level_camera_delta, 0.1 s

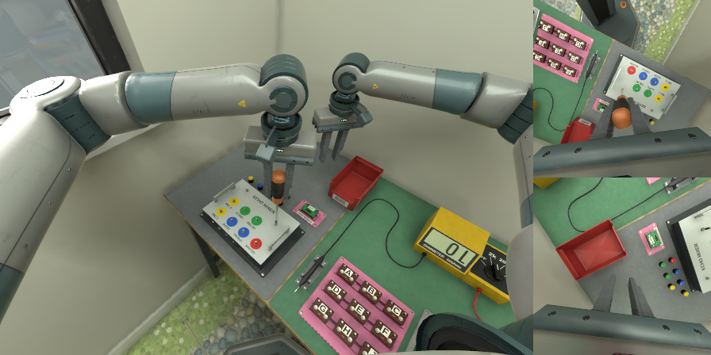R 189 505 522, 0 100 1, -98 0 -20, 30. L 26 436 335, 1 100 0, -99 1 16, 29. Base. Head -12 49. Camera 629, 0 76 66, 100 0 0

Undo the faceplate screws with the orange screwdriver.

R500500500 L501500499500573501471 B500500500 E500500
